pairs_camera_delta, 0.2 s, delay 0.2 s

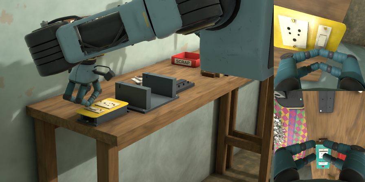R 262 -176 1501, 0 95 31, -79 -19 59, 14, tips 19 -15 109, 19 15 109, -19 15 109, -19 -15 110. L -155 45 1173, -11 94 34, -44 26 -86, 0, tips 19 6 109, 19 -7 109, -19 -6 109, -19 6 109. Base. Camera 434, 0 -95 -31

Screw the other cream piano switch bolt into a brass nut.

R: position x=+0 y=+0 z=+0 rotation rx=+0.1 ry=+0.0 rz=+0.0 grip=-1 thumb thumb_x=+0 thumb_y=+0 thumb_z=+0 index index_x=+0 index_y=+0 index_z=+0 middle middle_x=+0 middle_y=+0 middle_z=+0 ring ring_x=+0 ring_y=+0 ring_z=+0 | L: position x=+17 y=-3 z=+11 rotation rx=+2.4 ry=+59.6 rz=+15.6 thumb thumb_x=+0 thumb_y=-4 thumb_z=-3 index index_x=+0 index_y=+8 index_z=-6 middle middle_x=+0 middle_y=+7 middle_z=-5 ring ring_x=+0 ring_y=-7 ring_z=-6 | base forward=+0 left=+0 turn_left=+0.0
